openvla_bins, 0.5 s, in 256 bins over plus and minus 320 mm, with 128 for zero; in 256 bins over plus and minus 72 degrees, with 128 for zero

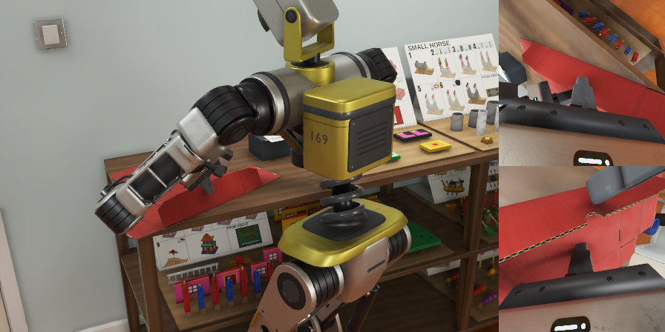R -147 74 1661, -35 94 3, -66 -22 -72, 0. L -111 62 1578, 24 57 79, -70 67 -26, 0. Base. Camera 718, -4 -92 -38

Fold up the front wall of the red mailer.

136 111 124 130 147 130 35 123 118 108 115 101 110 39 128 128 128
